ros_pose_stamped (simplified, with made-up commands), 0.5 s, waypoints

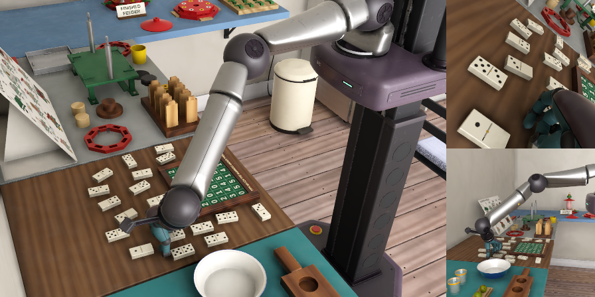R 649 101 -2, 0 -1 -100, -4 -100 1, 22, tips 16 21 106, 17 73 108, 6 43 74, -10 40 66, -21 39 60. Base. Camera 910 896 869, -38 -72 -58, -89 45 3
pose: {position: {x: 0.6491, y: 0.1010, z: -0.0020}, orientation: {x: 1.000, y: -0.022, z: 0.002, w: 0.003}}
gripper: {position: 0.0217}
thumb: {thumb_x: 0.0164, thumb_y: 0.0213, thumb_z: 0.1065}
index: {index_x: 0.0165, index_y: 0.0727, index_z: 0.1076}
middle: {middle_x: 0.0060, middle_y: 0.0434, middle_z: 0.0744}
ring: {ring_x: -0.0096, ring_y: 0.0400, ring_z: 0.0665}
little: {little_x: -0.0212, little_y: 0.0392, little_z: 0.0596}
base: {forward: 0.0000, left: 0.0000, turn_left: 0.000}

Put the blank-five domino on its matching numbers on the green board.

pose: {position: {x: 0.6492, y: 0.1004, z: -0.0042}, orientation: {x: 1.000, y: -0.022, z: 0.002, w: 0.003}}
gripper: {position: 0.0215}
thumb: {thumb_x: 0.0163, thumb_y: 0.0209, thumb_z: 0.1065}
index: {index_x: 0.0163, index_y: 0.0728, index_z: 0.1076}
middle: {middle_x: 0.0061, middle_y: 0.0434, middle_z: 0.0745}
ring: {ring_x: -0.0097, ring_y: 0.0400, ring_z: 0.0666}
little: {little_x: -0.0208, little_y: 0.0395, little_z: 0.0588}
base: {forward: -0.0001, left: 0.0001, turn_left: 0.000}
